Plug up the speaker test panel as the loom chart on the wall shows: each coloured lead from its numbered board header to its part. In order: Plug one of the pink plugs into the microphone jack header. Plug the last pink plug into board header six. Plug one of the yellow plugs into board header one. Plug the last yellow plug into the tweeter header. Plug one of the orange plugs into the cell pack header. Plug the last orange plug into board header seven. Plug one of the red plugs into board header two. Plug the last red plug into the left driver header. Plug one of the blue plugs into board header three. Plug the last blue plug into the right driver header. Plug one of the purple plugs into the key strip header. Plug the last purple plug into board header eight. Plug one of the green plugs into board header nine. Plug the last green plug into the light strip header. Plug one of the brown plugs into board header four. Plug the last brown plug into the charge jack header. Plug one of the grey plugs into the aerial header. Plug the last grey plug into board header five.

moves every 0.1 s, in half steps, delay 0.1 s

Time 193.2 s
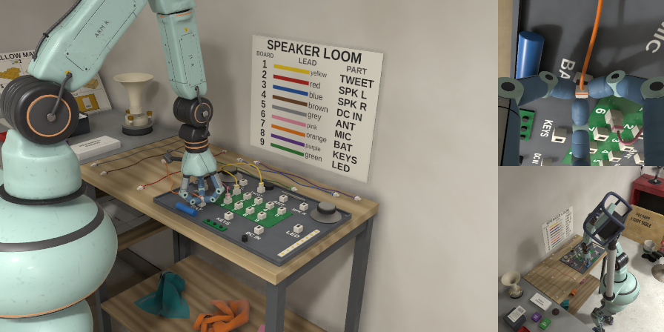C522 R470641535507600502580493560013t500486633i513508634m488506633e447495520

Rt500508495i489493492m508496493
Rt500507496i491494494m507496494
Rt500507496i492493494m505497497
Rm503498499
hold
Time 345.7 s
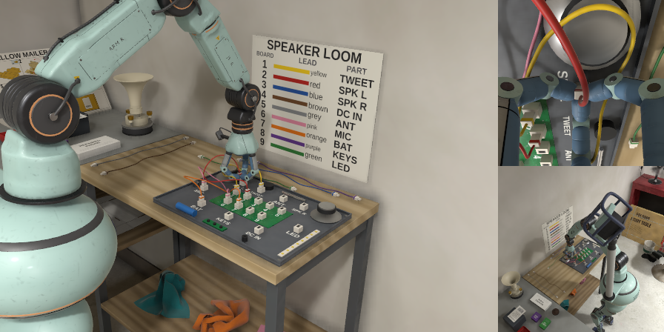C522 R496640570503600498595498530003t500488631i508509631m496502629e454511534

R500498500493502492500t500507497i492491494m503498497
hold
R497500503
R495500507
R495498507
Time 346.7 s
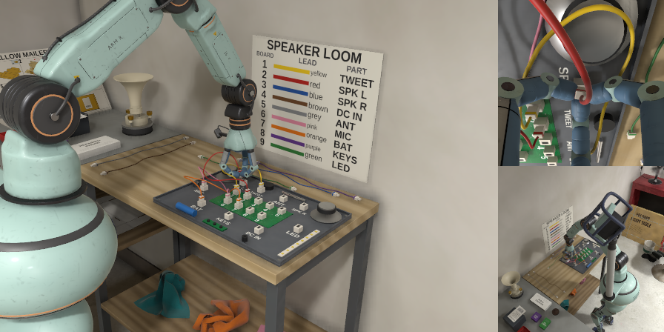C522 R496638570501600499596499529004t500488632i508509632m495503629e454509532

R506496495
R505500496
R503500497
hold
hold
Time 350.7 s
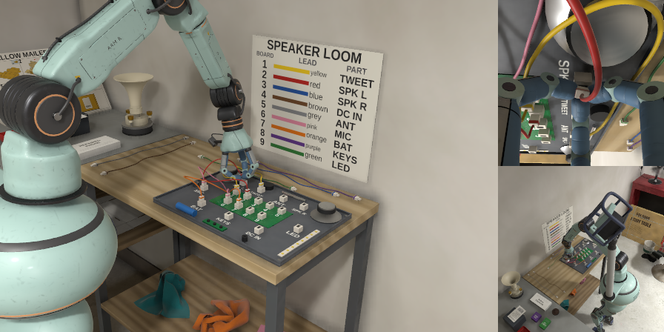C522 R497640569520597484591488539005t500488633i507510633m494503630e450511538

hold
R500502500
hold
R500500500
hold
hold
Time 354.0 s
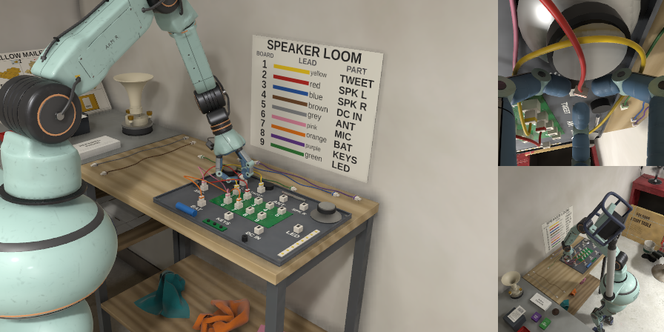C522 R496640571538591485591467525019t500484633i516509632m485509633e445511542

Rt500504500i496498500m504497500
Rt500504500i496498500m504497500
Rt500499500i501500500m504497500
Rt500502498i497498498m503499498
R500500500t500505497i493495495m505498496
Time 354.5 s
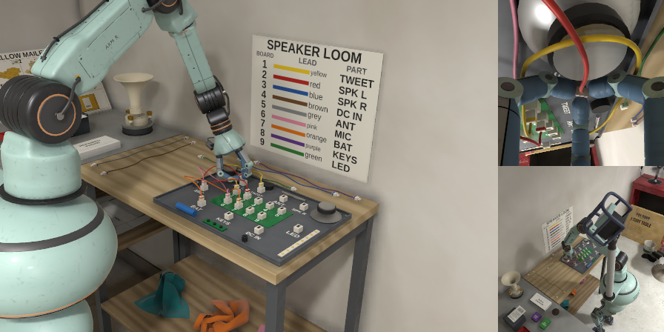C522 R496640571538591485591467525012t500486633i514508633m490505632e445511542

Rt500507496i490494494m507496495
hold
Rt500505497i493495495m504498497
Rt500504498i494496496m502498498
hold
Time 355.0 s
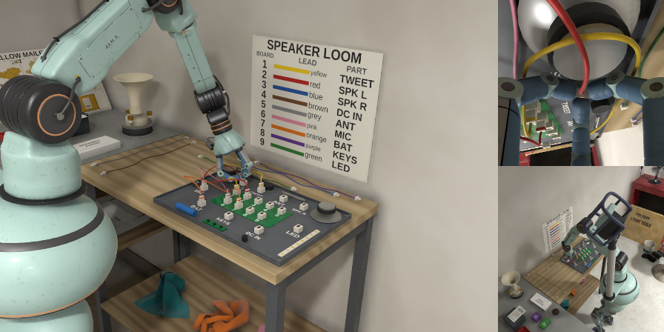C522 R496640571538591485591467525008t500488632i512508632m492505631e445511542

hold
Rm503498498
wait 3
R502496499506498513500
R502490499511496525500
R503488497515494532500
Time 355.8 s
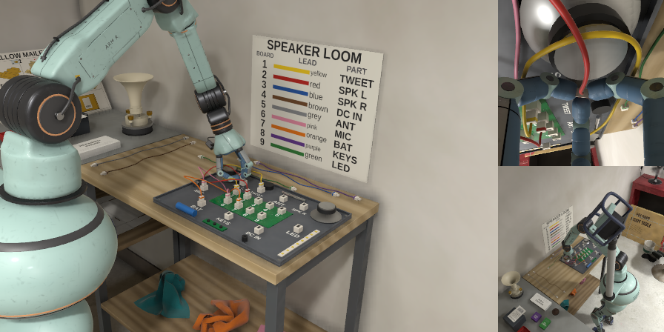C522 R496640571532594488593472525008t500488632i512508632m492505631e447509539

R502492499515494532500t500505497i493494495m504498497
R498494501516496534500t500506497i492494495m505497497
R496496501516496534500m505497496
R496498501515494532500m504497497
R494500502512494526500t500506496m505497496
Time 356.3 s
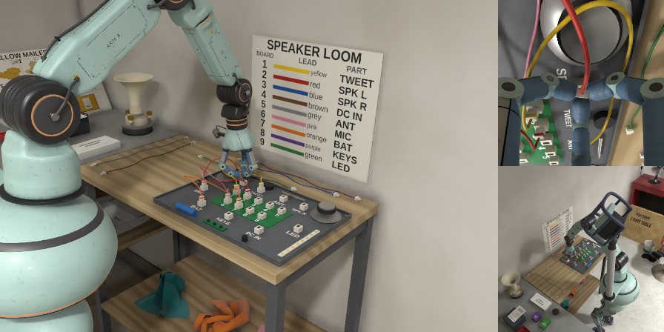C522 R495638571502600502596497527007t500488632i512508632m492504631e454509532

R497500503509498516500
Rt500505497m504497497
Rt500504498i494495496m503498498
hold
hold
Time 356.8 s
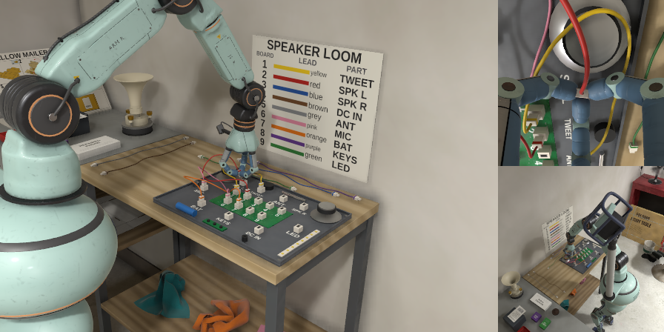C522 R494638572492599507596505529007t500488632i512508633m492505631e456510531

R496510501i495495497
R494518502500498500500t500504498m502499498
R500514500
R505504496
R505498496i495496497m502499499
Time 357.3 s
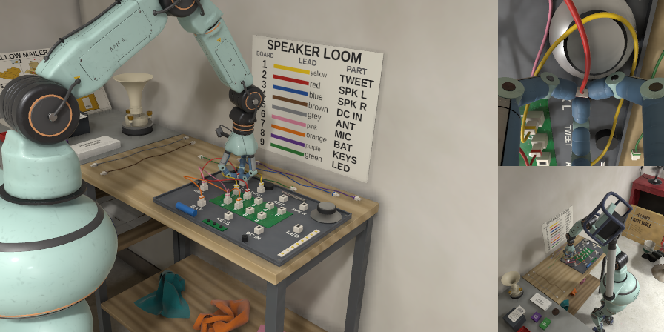C522 R494641572492599507595505530008t500488633i512508633m492505631e457511531

R505496496t500503498
R505496496
R506496495
R506496495t500504498
R505496496t500503498
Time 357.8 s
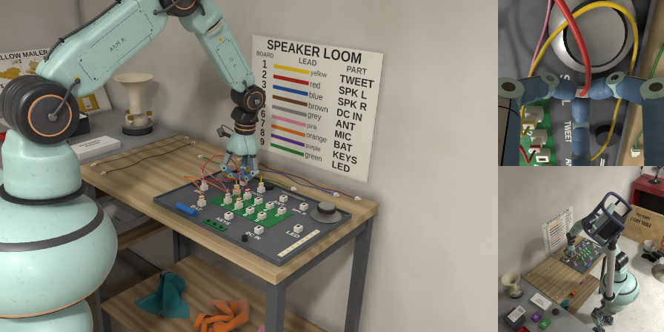C522 R495640570492599507595505530007t500488633i512508633m493504631e457511531

R503498497t500504498
Ri494495496m501499499
R498500501t500505497
R495498504i493494495m502499499
R495496504501500502500
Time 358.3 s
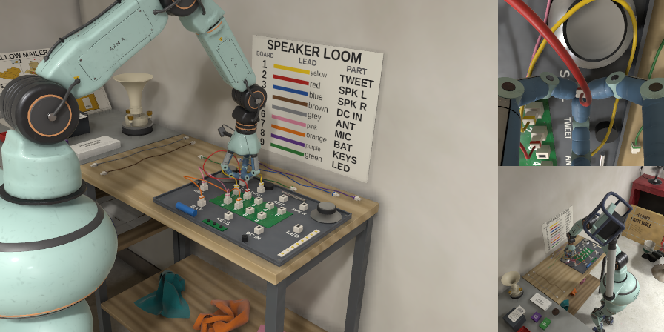C522 R495639570492599507595505530006t500488633i512509634m494503630e457511530

R498494501503500503500
R503492497504500505500
R505492496505500506500
R508494493505500506500
R509496489504500505500
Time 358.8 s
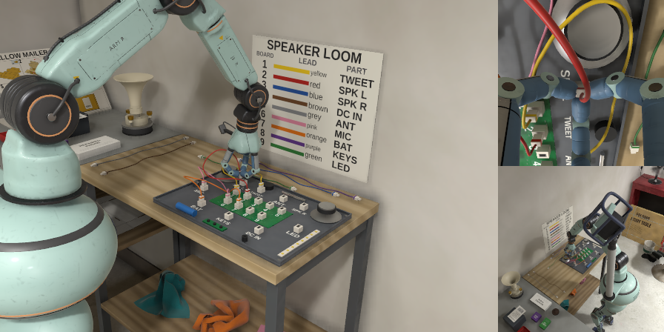C522 R495637570489599510595508530006t500488633i512509634m494503630e458510528

R508500491
R506500495
hold
hold
hold
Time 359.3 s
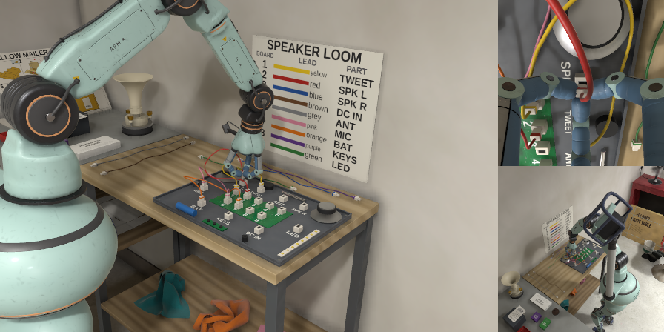C522 R497637569487598512595509530006t500488633i512509634m494503630e459510527

R495502504499502498500
R491502508497502497500
R489502509496500495500
R491504511495500494500
R494506508495500494500
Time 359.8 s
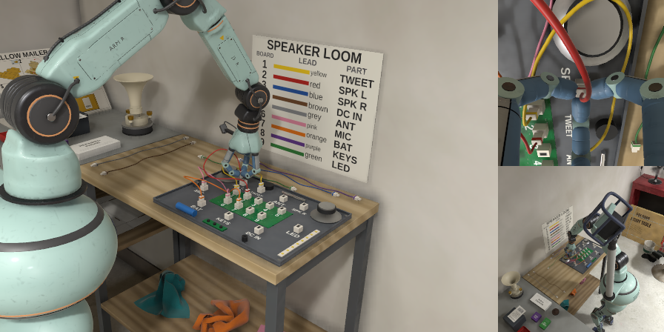C522 R495638570491599509595506529006t500488633i512509634m494503630e457510530

R497508503496500495500
R497508500
R499508498
R503504497
R505500496
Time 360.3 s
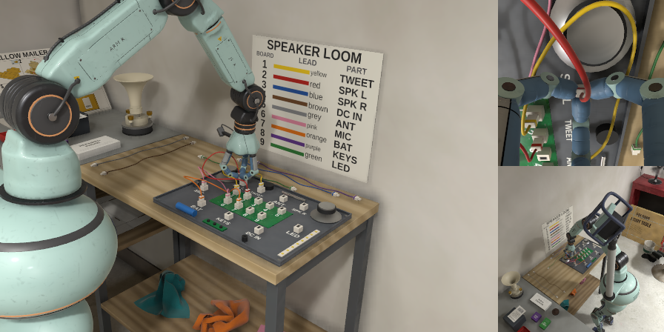C522 R495640570493599507595505529006t500488633i512509634m494503630e457511531

R505498496
R505498496
R506500495
R506500495
hold
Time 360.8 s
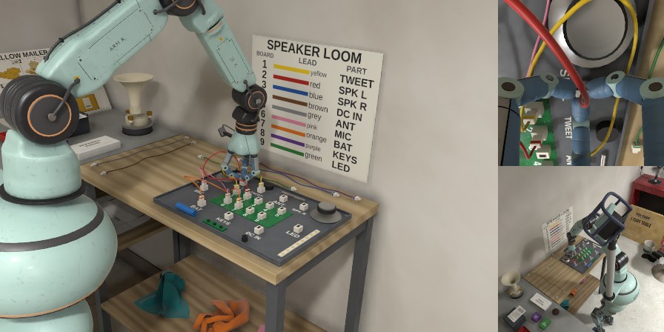C522 R495639570492599507595505529007t500487634i513508634m495503630e457511530

hold
R500500500
R498498504
R497496505
R497492503
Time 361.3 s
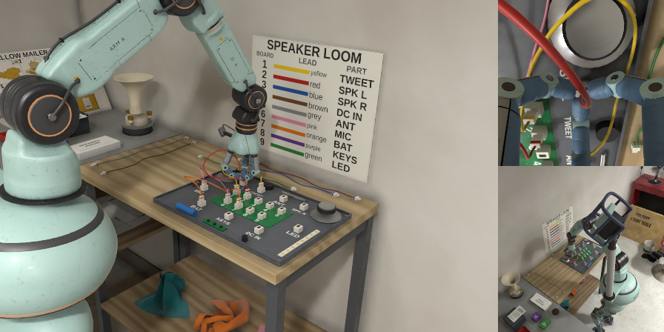C522 R495639570493599507596505529006t500487633i512508634m495503630e457510530

R499492498
R505492496
R508494493498500501500
R508498493
R508500493
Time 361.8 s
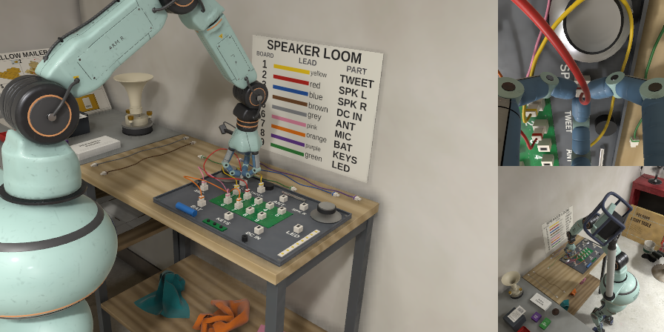C522 R496637569492599507595506529006t500487633i512508634m495503630e457510529

R506500495
Rt500506496
hold
hold
R503504497508500509500t500508495i490493493m504497497
R505508496514502517500t500509494i488492491m506496496
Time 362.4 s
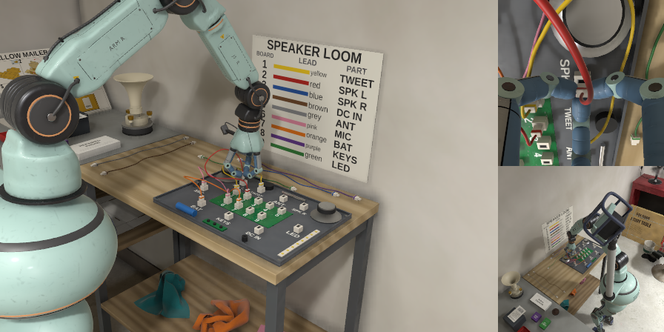C522 R497637569491599507595506529006t500488633i512509634m495503630e458510528

R503508497510502512500i488491491
R502504499504500505500
R498502501i489492491m505497496
hold
Ri489492492
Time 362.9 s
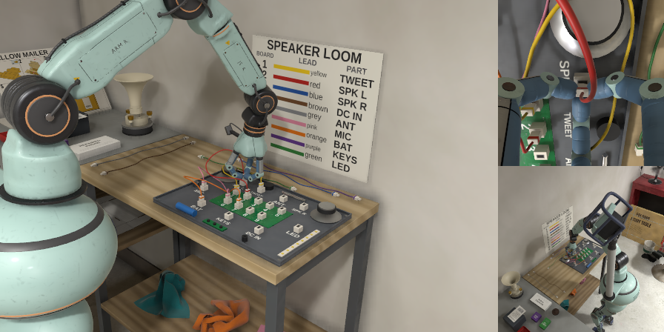C522 R497639568484598513595511529006t500488634i512509634m495503630e461512527

Rt500509495m504497497
hold
Rt500508495
Ri490493493
Ri491493493m503498498
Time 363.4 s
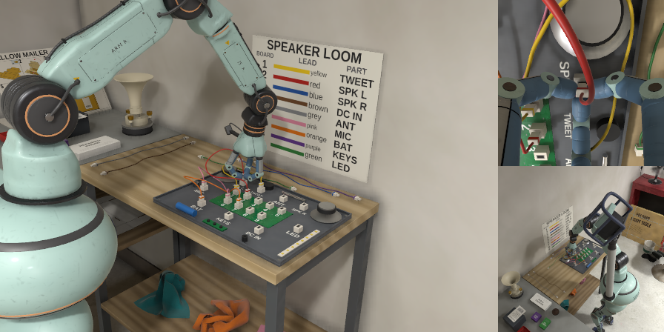C522 R497639568484598513595511529006t500488634i512509634m495503630e461512527

R500502500t500507495
R500504500
R500506500m502498498
hold
R500502500
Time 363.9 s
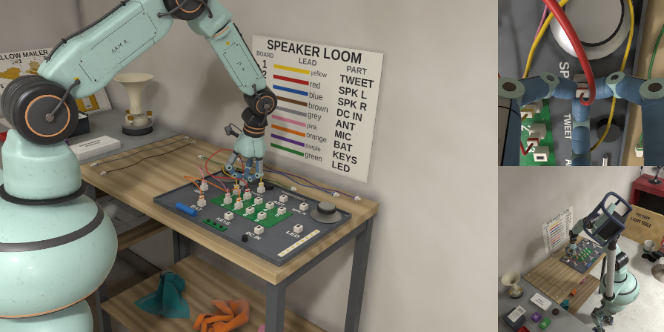C522 R497639568484598513595511529006t500488634i512509634m495503630e461512527

hold
Rt500508495m503498498
R500504500
R500506500
R500508500
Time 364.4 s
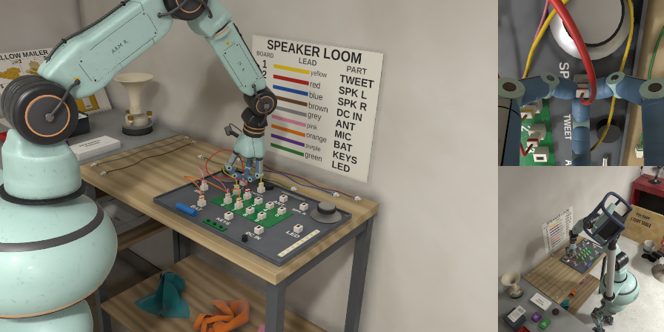C522 R497639568484598513595511529006t500488634i512509634m495503630e461513527

R500508500
R500510500i490493493
Rm504497498
R500510500i489492492m504497497
R502508499501500502500
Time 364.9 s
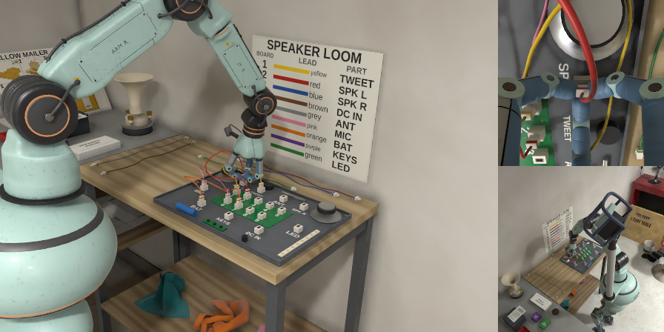C522 R497640569484598513595511529006t500488634i512509634m495503629e461513528

R502508499
hold
Rt500509494m505497497
Rt500511492i486490489m507495495
R500510497t500512492i485490488m508495494
R502512499
R502514499
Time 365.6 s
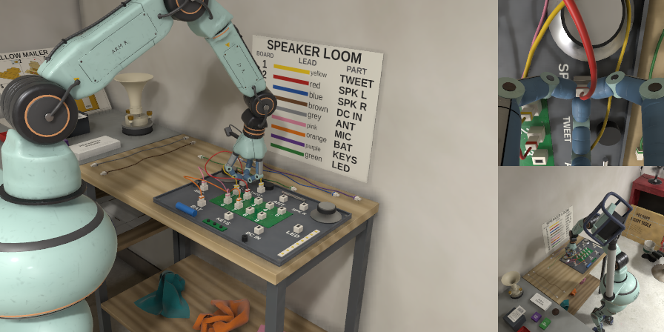C522 R497640569484598514595511529006t500488634i512508634m496503629e461513528

hold
R502512496
R502512496
R502512496m505497498
hold
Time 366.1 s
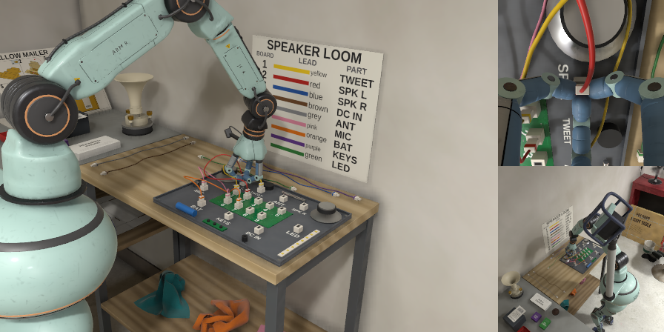C522 R497641568484598514595511529003t500489633i512508633m498502626e462514528

hold
hold
hold
R500504500t500509494i487491491m503497499
R500500500500500500500t500503496i494495495m496501502
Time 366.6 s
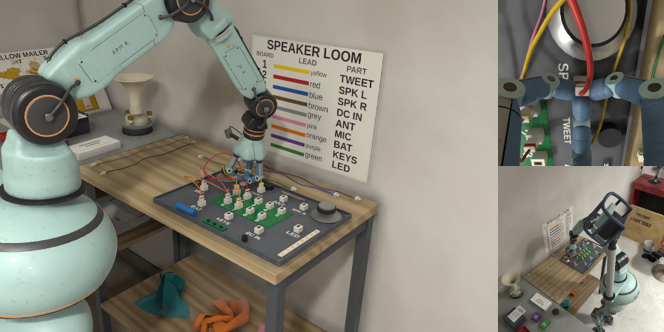C522 R497641568484598514595511529003t500489633i511508633m498502626e462514528

R500500500t500494499i503500499m488506505
Rt500491500i507502499m485508505
R499498498t500491501i508502500m485508505
Rt500495500m488506503
R498496501495500494500t500499500i502501501m491503502
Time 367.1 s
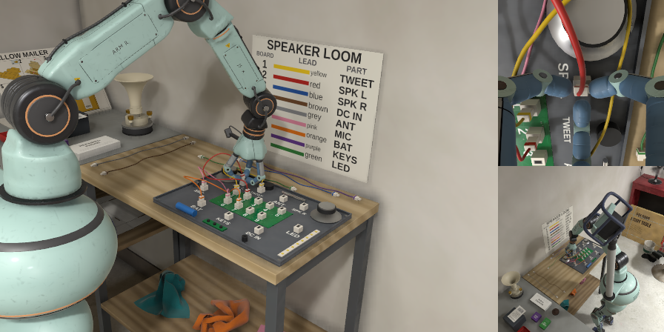C522 R497640568485598513595511530024t500479633i517510632m484510632e461513528

R498496504488500486500m494502501
R497496505487500485500i499500500
R498496504486500483500m502499500
R498494504486500483500m504498500
R495496504487500485500m505498499
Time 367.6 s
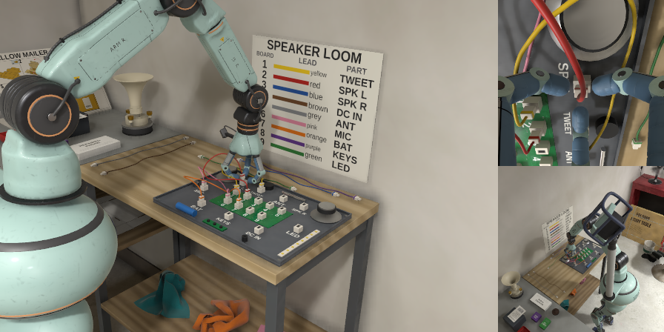C522 R497639569497600502596502529028t500479633i518510633m478512633e456510532

R497498503492500491500
hold
R502500499
hold
R499500498499500498500
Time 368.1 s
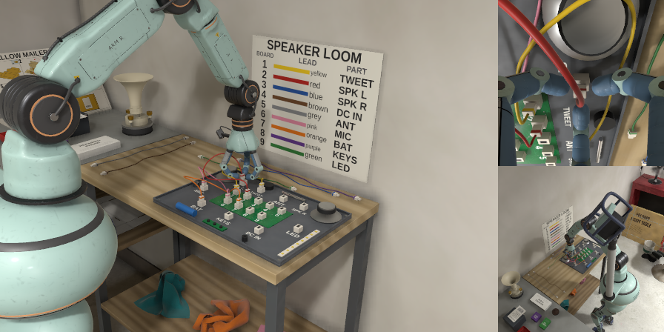C522 R497639569503600498596498529025t500479633i518510633m482511633e454510533

R497500500491500492500
R498500501485500486500
R500500503490500488500
R500500500
hold
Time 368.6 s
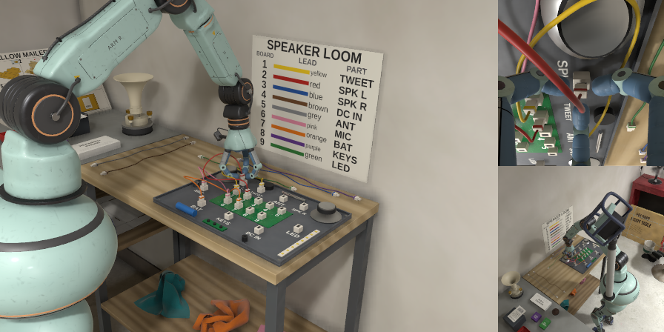C522 R497639569510599491595493529025t500479633i518510633m482510633e452510535

hold
hold
Rt500505500i495498500m504497500
hold
Ri495497500m504497500
Rt500504500i496497500m505498500
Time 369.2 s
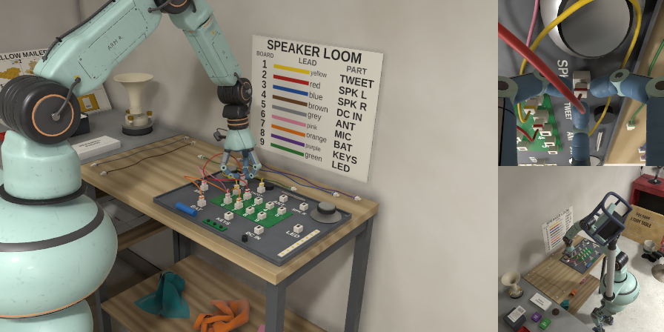C522 R497639569510599490595493529017t500484633i514509633m485508633e452510535

Rt500504500i496497500m505498500
Rt500499500i500500499m505498500
Rt500505497i493495495m506496496
Rt500511493i486491489m512493490
Rt500515490i481489485m515491486
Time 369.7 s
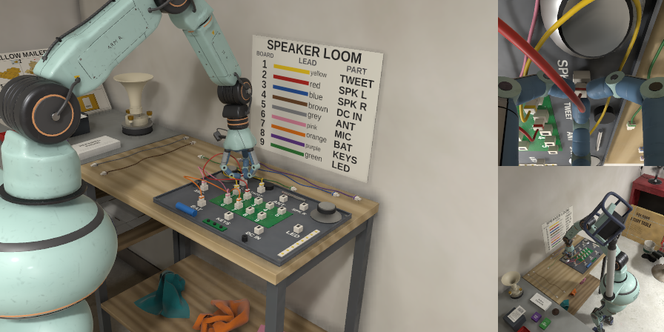C522 R497639569510599491595493529008t500486633i511507632m493504631e452510535

Rt500513492i483489487m511493490
Rt500514490i481488484m513492488
hold
Ri481488484
Ri481488485m512492489
